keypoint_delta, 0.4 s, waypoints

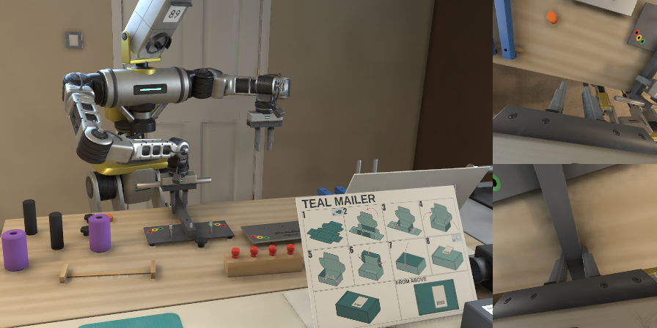R -198 650 1646, 2 100 1, -96 2 -29, 26. L 74 454 1744, 1 100 0, -95 1 -30, 30. Base. Camera 670, 1 28 96, 100 -4 0

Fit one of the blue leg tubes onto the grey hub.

R499502501518500503480500491 L500500500 B500500500
